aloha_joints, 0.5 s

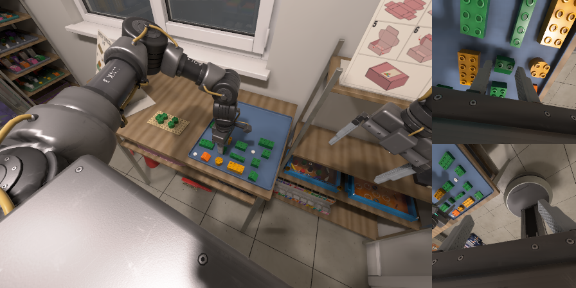R joints 135 22 -130 115 -41 32 -157, 468 -131 286, -5 21 -98, -32 -93 -18, 110. L joints 94 29 -118 101 -64 -2 -105, 506 234 38, 0 0 -100, -100 -7 0, 40. Torso joints 713. Camera 114 38 621, 53 31 -79, 51 -86 0
[1.640, 0.513, -2.061, 1.771, -1.112, -0.028, -1.831, 0.37, 2.349, 0.379, -2.263, 2.002, -0.708, 0.553, -2.734, 1.00, 0.713]

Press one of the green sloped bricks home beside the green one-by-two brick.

[1.611, 0.506, -2.068, 1.747, -1.094, -0.047, -1.847, 0.37, 2.349, 0.379, -2.263, 2.002, -0.708, 0.553, -2.734, 1.00, 0.713]
